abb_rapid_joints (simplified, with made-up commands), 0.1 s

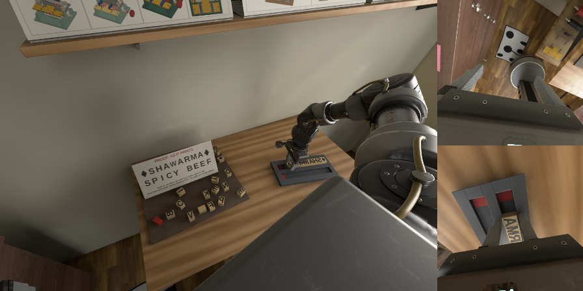R joints 76 74 -122 81 -44 3 -145, 361 -630 37, 0 1 -100, 91 -42 0, 38. L joints -59 141 26 128 -42 -5 163, 399 345 204, 0 0 -100, 0 -100 0, 110. Torso joints 850. Base. Head -35 47. Camera 116 -46 746, 56 -39 -73, -57 -82 0
T_ROB_R: MoveAbsJ [75.8,73.8,-121.8,80.9,-44.3,2.8,-145.5], v10, fine, tool0;
T_ROB_R: g_MoveTo 37.8;
T_ROB_L: MoveAbsJ [-59.5,140.5,25.8,128.0,-41.9,-4.7,162.8], v10, fine, tool0;
T_ROB_L: g_MoveTo 110.0;
Set_torso [850.2];
Set_base [0.0,0.0,0.0];
Set_head [-34.9,47.1];

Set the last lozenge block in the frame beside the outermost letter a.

T_ROB_R: MoveAbsJ [77.5,74.7,-121.3,82.3,-46.3,2.3,-145.6], v80, fine, tool0;
T_ROB_R: g_MoveTo 43.8;
